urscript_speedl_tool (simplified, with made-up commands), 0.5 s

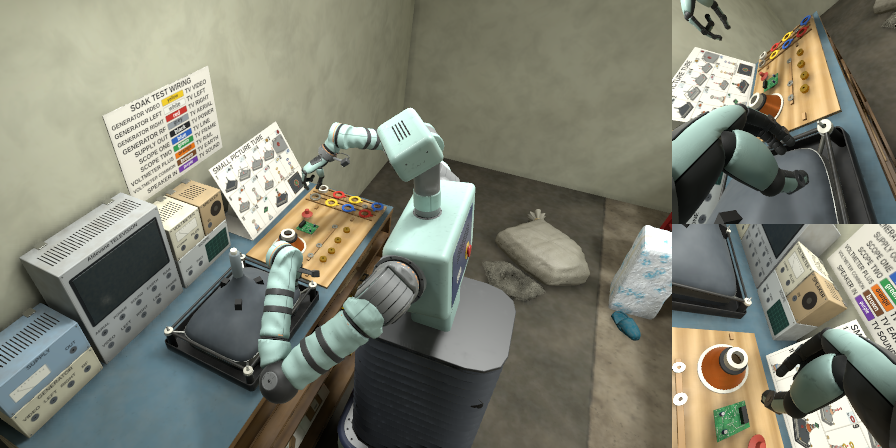R -75 849 1241, -1 100 0, -98 -1 -19, 11, tips 13 23 104, 13 56 105, 6 37 62. L -109 939 894, 1 100 -1, -1 -1 -100, 29, tips 13 -19 104, 20 -60 105, 5 -60 105. Base. Camera 1868, 0 63 78, 100 0 0

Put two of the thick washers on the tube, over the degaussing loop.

right: speedl(in_tool([-0.115, -0.193, 0.068, -0.02, 0.00, -0.06]), a=5)
right: rq_move(206)
right: set_thumb([-0.002, -0.007, 0.003])
right: set_index([-0.002, 0.009, 0.002])
right: set_middle([0.000, 0.000, 0.000])
left: speedl(in_tool([0.037, -0.198, -0.010, 0.00, -0.01, -0.50]), a=5)
left: rq_move(164)
left: set_thumb([0.000, 0.000, 0.000])
left: set_index([0.000, 0.000, 0.000])
left: set_middle([0.000, 0.000, 0.000])
set_base([0.000, 0.000, 0.000])
